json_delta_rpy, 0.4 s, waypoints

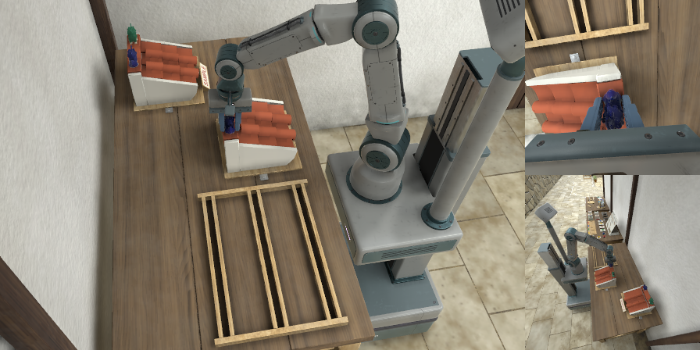R 465 -136 164, 5 -1 -100, 100 -5 5, 30. Base. Camera 545 830 1169, -11 -61 -79, -99 17 1

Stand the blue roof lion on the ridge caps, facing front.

{"arm": {"position": {"x": -1.0, "y": 0.2, "z": 8.8}, "rotation": {"roll": -0.1, "pitch": 0.0, "yaw": 0.1}, "grip": 0.41}}
